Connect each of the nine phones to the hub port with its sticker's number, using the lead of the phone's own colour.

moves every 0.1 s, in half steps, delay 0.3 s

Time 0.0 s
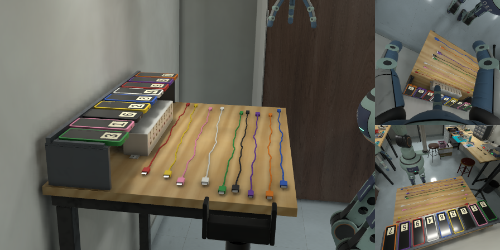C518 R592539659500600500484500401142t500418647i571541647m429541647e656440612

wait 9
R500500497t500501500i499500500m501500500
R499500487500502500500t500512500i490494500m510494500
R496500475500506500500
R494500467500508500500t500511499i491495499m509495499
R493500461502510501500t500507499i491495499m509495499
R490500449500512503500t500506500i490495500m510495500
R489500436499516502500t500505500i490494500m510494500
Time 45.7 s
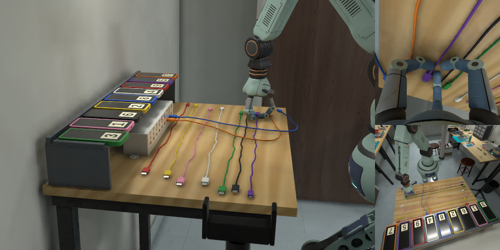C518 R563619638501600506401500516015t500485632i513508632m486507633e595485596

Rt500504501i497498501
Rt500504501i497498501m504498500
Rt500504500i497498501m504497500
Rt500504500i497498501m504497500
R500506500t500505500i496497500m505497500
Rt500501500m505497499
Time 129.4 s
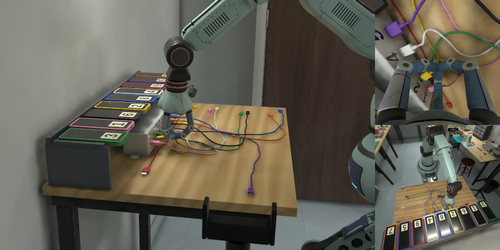C518 R494612565493599511547513413000t500493632i507504632m495504633e570500561

R495502487500520503500
R493502485499520504500
R493500485499518504500
R491500491500512503500
hold
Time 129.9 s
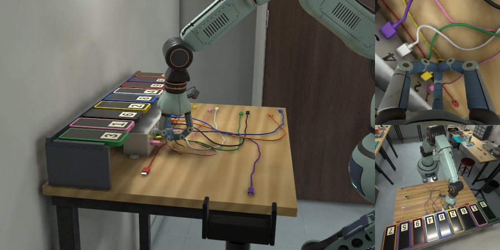C518 R494612562493599512535514407000t500493632i507504632m496504633e569500560

hold
hold
R493500500
R487502501
R483502500
R483500500
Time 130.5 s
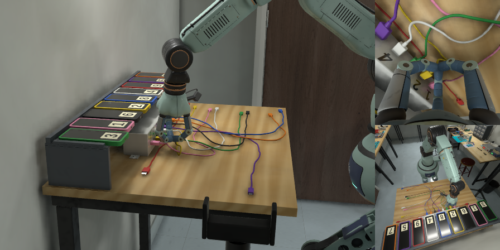C518 R493612560493599513526514404000t500494632i507504632m496505633e569500559

R480500501
R477502501
R480502501
hold
R483502500500500500500
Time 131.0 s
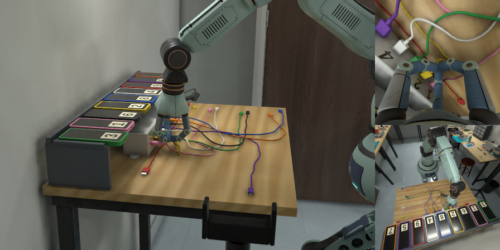C518 R492612560493599513526514405000t500494632i507504632m496505633e568502559

hold
hold
R491504499t500515487i479488480m519486479
R497504498t500510491i485491486m513489485
R500504497t500499497i496498496m501496495
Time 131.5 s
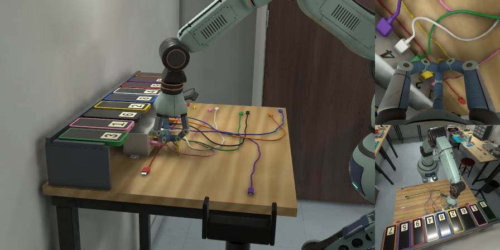C518 R491612560493599512526514405000t500494632i507504632m496505633e568502559

R501502498t500492500i505503500m492502499
R501500498t500491501i507505501m490503500
R501496498t500492501i506506501m489503501
R502488497t500497501i504503501m490503503
R505480496i501501500
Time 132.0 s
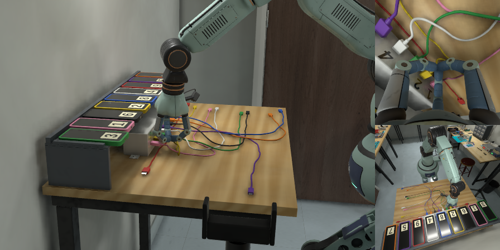C518 R492612560492599512526514404002t500490632i509503632m495506631e568501559

R508472496t500501500i500499500m500500501
R512470494
R518466485
R518464474497498500500m502500500
R519466452493496503500
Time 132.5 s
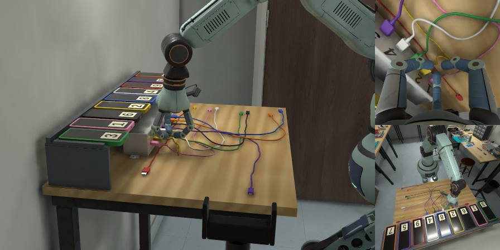C518 R493608559492599513526514405018t500484633i514508633m484508633e570498558

R516470433492496504500
R504474415492494504500
R485480406489492505500
R466486417488492504500
R451490431489494505500
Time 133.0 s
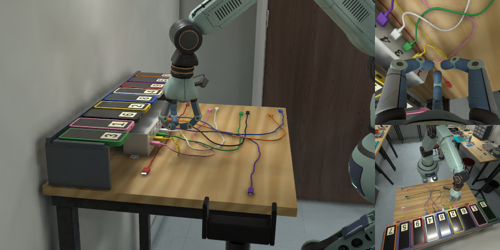C518 R498599549490599509528511405016t500484633i514508633m487508633e577491556

R449494447492496504500
R457500457493496503500
R468510470494496501500
R476516478
R486512488499500502500
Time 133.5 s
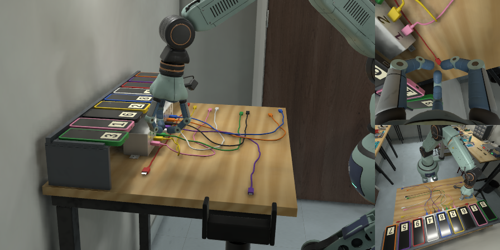C518 R488595528486599500534504406015t500484633i514508633m487508633e573496549

hold
R500500500
hold
R499504502
R494518508
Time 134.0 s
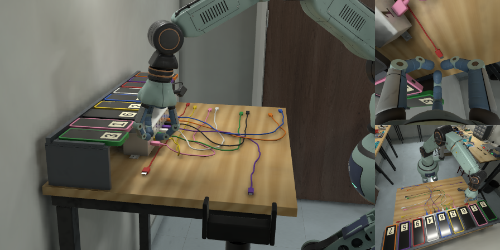C518 R483597522486599497535502406015t500484633i514508633m487508633e569502546

R490534515
R487546518500498500500
R487550518
R490550515
R493544510499498502500
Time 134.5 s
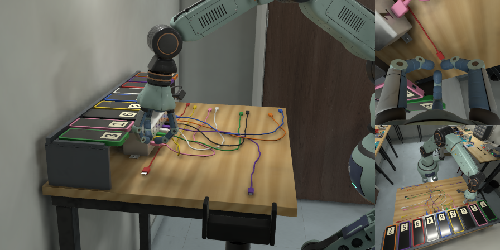C518 R482601524485599497535502406015t500484633i514508633m487508633e568504547

R495538507
R498530503
R500524500
R500518500
R500516500
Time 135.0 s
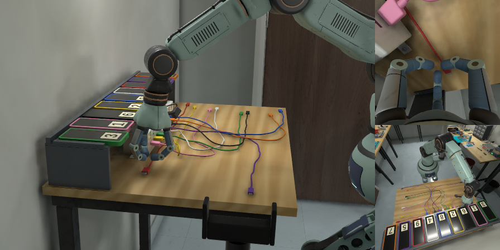C518 R479614527485599496537502407015t500484633i514508633m487508633e563511548

R500514500
hold
R500506500
hold
Ri501501502
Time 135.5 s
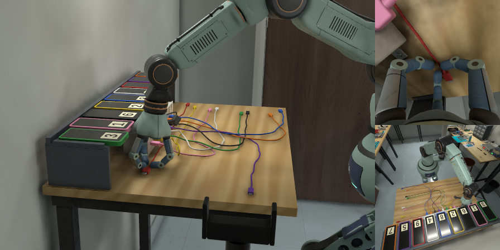C518 R479619527485599496537502407015t500484633i513507632m487508633e562513548

Rt500505500i497499502m505497500
hold
Rt500505500
Rt500505500i497498501m505497499
Rt500505500i497498501m505497499
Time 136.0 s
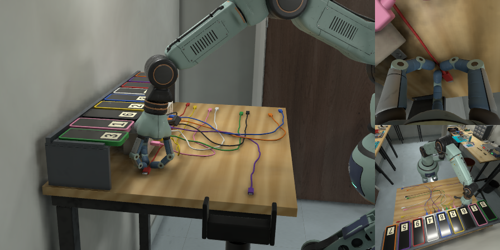C518 R479619527485599496537502407011t500487633i511506631m489507633e562513548

Rt500505500i497498501
Rt500505500i496498501m505497499
Rt500506499i501500500m501499498
Rt500507495i492495494m510494492
Rt500513489i484490486m518490484
